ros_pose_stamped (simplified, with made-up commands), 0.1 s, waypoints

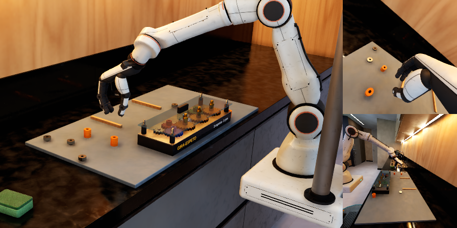R 686 192 113, -2 -1 -100, 100 0 -2, 33, tips 21 39 177, 34 93 178, 9 94 178, -14 56 92, -30 56 84. Base. Camera -362 1471 736, 50 -79 -36, -83 -55 5
pose: {position: {x: 0.6864, y: 0.1919, z: 0.1135}, orientation: {x: -0.706, y: -0.708, z: 0.011, w: 0.005}}
gripper: {position: 0.0330}
thumb: {thumb_x: 0.0212, thumb_y: 0.0391, thumb_z: 0.1767}
index: {index_x: 0.0339, index_y: 0.0931, index_z: 0.1782}
middle: {middle_x: 0.0087, middle_y: 0.0936, middle_z: 0.1782}
ring: {ring_x: -0.0136, ring_y: 0.0562, ring_z: 0.0924}
little: {little_x: -0.0300, little_y: 0.0558, little_z: 0.0842}
base: {forward: 0.0000, left: 0.0000, turn_left: 0.000}

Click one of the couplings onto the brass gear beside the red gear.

pose: {position: {x: 0.7424, y: 0.2583, z: 0.0911}, orientation: {x: -0.705, y: -0.709, z: 0.008, w: 0.003}}
gripper: {position: 0.0327}
thumb: {thumb_x: 0.0213, thumb_y: 0.0391, thumb_z: 0.1767}
index: {index_x: 0.0338, index_y: 0.0932, index_z: 0.1782}
middle: {middle_x: 0.0086, middle_y: 0.0932, middle_z: 0.1783}
ring: {ring_x: -0.0145, ring_y: 0.0567, ring_z: 0.0935}
little: {little_x: -0.0301, little_y: 0.0558, little_z: 0.0838}
base: {forward: 0.0004, left: -0.0003, turn_left: -0.001}
